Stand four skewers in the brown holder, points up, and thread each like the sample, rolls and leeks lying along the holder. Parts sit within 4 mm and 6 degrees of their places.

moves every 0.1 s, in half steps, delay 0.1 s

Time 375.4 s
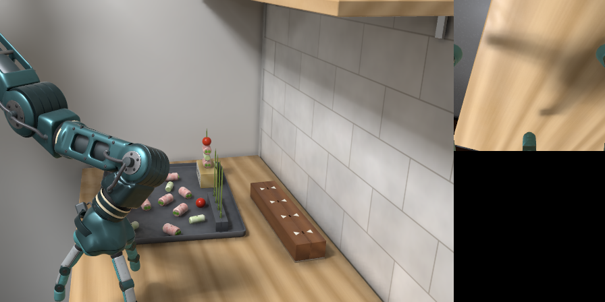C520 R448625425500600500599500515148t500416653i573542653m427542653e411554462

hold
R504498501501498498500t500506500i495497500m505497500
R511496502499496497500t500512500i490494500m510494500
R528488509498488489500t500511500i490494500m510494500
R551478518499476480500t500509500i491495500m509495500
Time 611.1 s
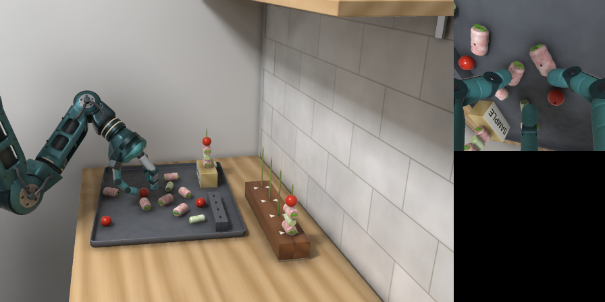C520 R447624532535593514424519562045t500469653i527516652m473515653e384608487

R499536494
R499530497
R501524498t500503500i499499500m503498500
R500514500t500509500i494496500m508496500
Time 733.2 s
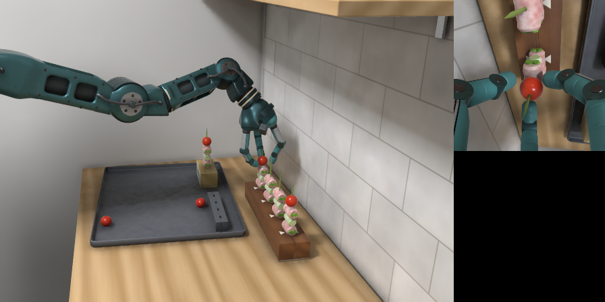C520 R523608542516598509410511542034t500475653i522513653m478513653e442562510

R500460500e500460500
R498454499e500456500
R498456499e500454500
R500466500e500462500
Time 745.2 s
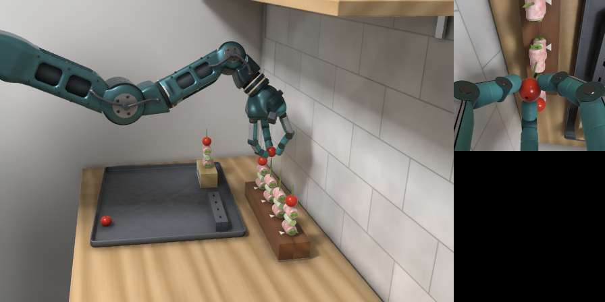C520 R526595522517598511410511542021t500481652i516509652m483510652e442559499

R500510500i497497498m503497499
Ri497497498m503497499
Ri497497498m502497498
Ri497497498m503497498
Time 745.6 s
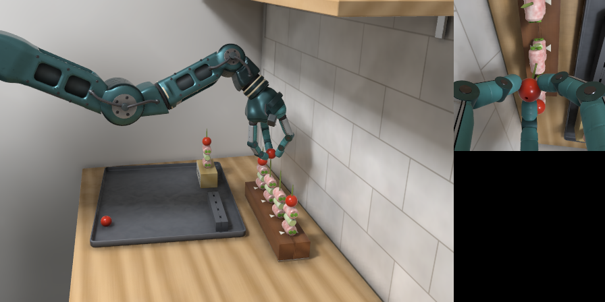C520 R526596522517598511410511542021t500481652i516509652m483510652e442560499

Ri497497498m503497498
Rt500503499i497497499m503497499
R498500499i497497499m502497499
R500508500i497497499m502497499
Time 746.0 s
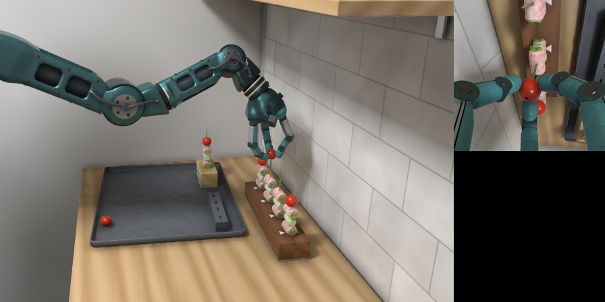C520 R526596522517598511410511542021t500481652i516509652m483510652e442560499

R500520500i497497499m503497499
R501540498i497497499m503497499
R501554498i497497498m503497498
R501548498i497496498m503497498
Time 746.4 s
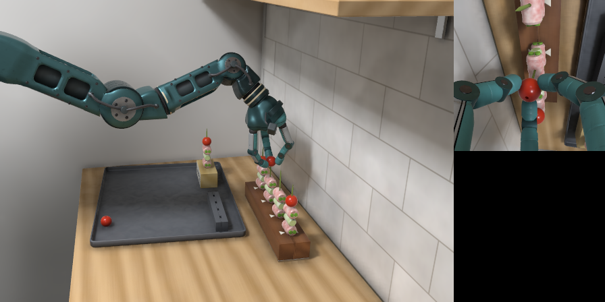C520 R526602522517598510410511542021t500481652i516510653m483510652e441561498

R500530500t500502499i497497498m502498499
R500514500t500501500i499499500m500499500
R498506499t500499500i501500500m499500500
Rt500499500i501501500m499501500
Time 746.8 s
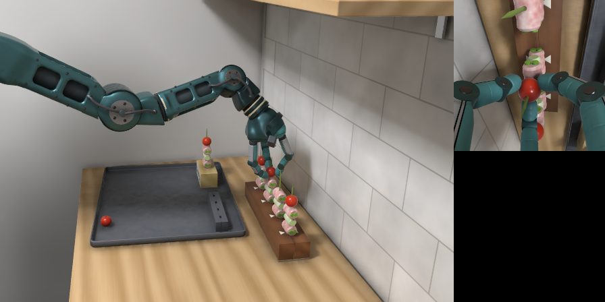C520 R526608522517598511410511542022t500481652i517510653m483510652e440563498

Rt500498500i502501500m498501500
Rt500497500i502501500m498501500
Rt500496500i504502500m496502500
Rt500496500i504502500
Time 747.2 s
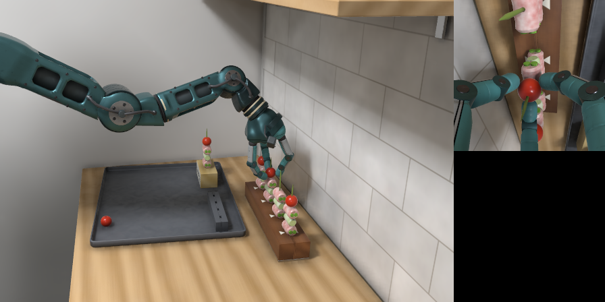C520 R526608522517598511410511542027t500478652i519511653m481511652e440563498

hold
Rt500497500i503501500m498501500
R502490501
R500476500
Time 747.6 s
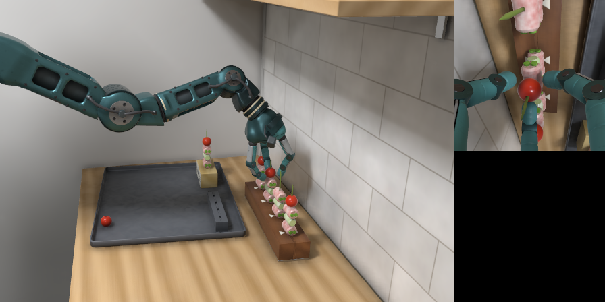C520 R526608522517598510410511542035t500474652i522513653m477513652e440563498

R499446502
R494424501
R479428498501498503500
R459452496501494506500
